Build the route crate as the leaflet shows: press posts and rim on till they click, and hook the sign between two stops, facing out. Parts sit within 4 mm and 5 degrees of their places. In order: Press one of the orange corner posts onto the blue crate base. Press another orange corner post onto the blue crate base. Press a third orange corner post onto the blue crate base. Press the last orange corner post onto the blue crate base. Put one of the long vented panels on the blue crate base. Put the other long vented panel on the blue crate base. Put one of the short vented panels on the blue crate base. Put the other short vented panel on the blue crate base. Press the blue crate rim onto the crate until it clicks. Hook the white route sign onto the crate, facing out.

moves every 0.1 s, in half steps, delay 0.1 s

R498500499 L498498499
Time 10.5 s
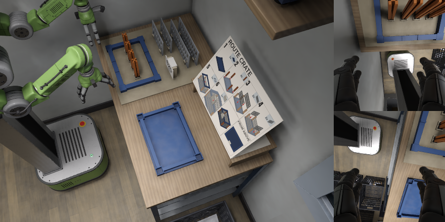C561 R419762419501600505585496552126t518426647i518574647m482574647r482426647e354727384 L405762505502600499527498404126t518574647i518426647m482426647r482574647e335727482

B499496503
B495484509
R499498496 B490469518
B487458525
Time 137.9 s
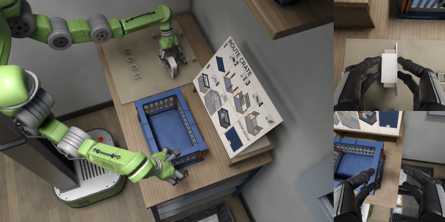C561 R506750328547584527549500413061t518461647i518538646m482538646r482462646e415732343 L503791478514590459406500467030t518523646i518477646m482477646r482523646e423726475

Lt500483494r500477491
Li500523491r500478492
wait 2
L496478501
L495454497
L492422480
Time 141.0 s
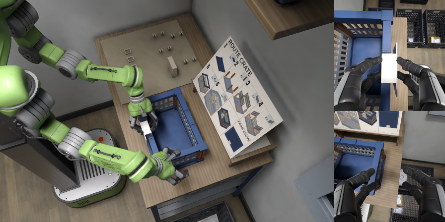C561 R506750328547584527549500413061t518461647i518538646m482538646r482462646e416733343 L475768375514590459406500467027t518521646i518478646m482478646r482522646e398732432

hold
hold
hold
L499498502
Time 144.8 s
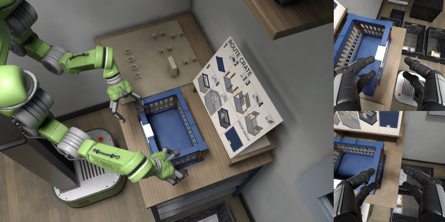C561 R505750328547584527549500413061t518461647i518538646m482538646r482462646e416733343 L459748383530584455416501445063t518540646i518460646m482461646r482539646e381734439

L489490505
L494498502500498500500
hold
L496498501500500500500
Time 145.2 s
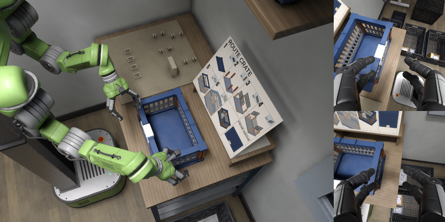C561 R506750328547584527549500413061t518461647i518538646m482538646r482462646e416733343 L458747384531584455418500443063t518540646i518460646m482461646r482539646e379735440

L496498501
hold
hold
hold
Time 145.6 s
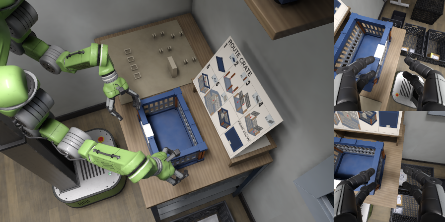C561 R506750328547584527549500413061t518461647i518538646m482538646r482462646e416733343 L458747384531584455418500443063t518540646i518460646m482461646r482539646e379735440

hold
hold
hold
hold
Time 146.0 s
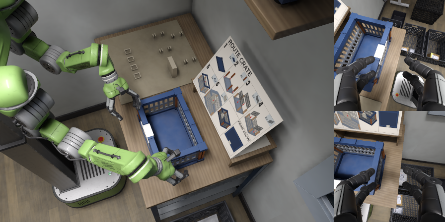C561 R506750328547584527549500413061t518461647i518538646m482538646r482462646e416733343 L458747384531584455418500443063t518540646i518460646m482461646r482539646e379735440

done
